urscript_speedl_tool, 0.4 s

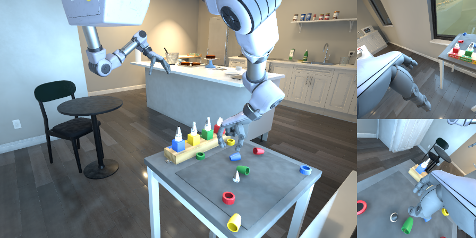R 190 364 663, 1 100 -6, -79 4 61, 39, tips 15 20 124, 23 74 126, 5 74 126, -11 40 66, -27 38 59. L -117 201 1298, 9 95 -31, -98 4 -19, 96, tips 15 12 123, 26 -105 124, 5 -106 125, -16 -106 122, -40 -102 103. Base. Camera 1347, 0 37 93, 100 -1 0

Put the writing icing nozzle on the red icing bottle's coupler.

speedl(in_tool([0.012, -0.084, 0.134, -0.09, -0.10, -0.22]), a=5) # right
rq_move(150) # right
set_thumb([0.000, 0.000, 0.000]) # right
set_index([0.000, 0.000, 0.000]) # right
set_middle([0.000, 0.000, 0.000]) # right
set_ring([0.000, 0.000, 0.000]) # right
set_little([0.000, 0.000, 0.000]) # right
speedl(in_tool([0.000, 0.000, 0.000, 0.00, 0.00, 0.00]), a=5) # left
rq_move(0) # left
set_thumb([0.000, 0.000, 0.000]) # left
set_index([0.000, 0.000, 0.000]) # left
set_middle([0.000, 0.000, 0.000]) # left
set_ring([0.000, 0.000, 0.000]) # left
set_little([0.000, 0.000, 0.000]) # left
set_base([0.000, 0.000, 0.000])
